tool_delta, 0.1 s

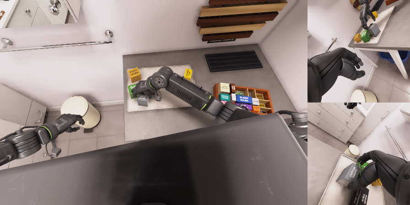R -58 627 315, 0 100 0, -99 0 17, 66, tips 12 0 104, 20 78 105, 5 78 106, -8 34 55, -18 33 50. L -331 588 149, 4 99 9, -44 10 -89, 12, tips 13 -26 105, 20 -52 105, 6 -51 105, -9 -34 56, -18 -33 50. Base. Head -12 66. Camera 729, 0 91 41, 100 0 0

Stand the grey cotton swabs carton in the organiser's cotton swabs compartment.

R500500514500500500499t500500500i500500500m500500500r500500500l500500500 L500500500500500500499t500500500i500500500m500500499r500500500l500500500 B500500500 E500500
